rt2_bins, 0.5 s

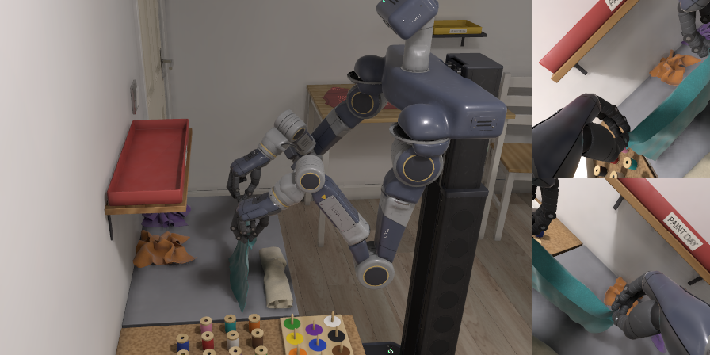R 454 -63 211, 13 3 -99, 97 21 14, 0, tips 16 42 123, 23 55 125, 7 53 124, -10 43 56, -22 42 51. L 448 142 210, 14 -3 -99, -97 20 -14, 0, tips 16 -44 121, 23 -57 125, 5 -54 123, -10 -43 56, -22 -42 51. Base. Camera 508 1289 942, -8 -89 -44, -100 9 0

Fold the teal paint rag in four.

0 121 128 144 128 128 128 255 128 128 128 128 128 128 128 128 128 128 128 128 128 128 128 122 129 145 128 128 128 255 128 128 128 128 128 128 128 128 128 128 128 128 128 128 128 128 128 128
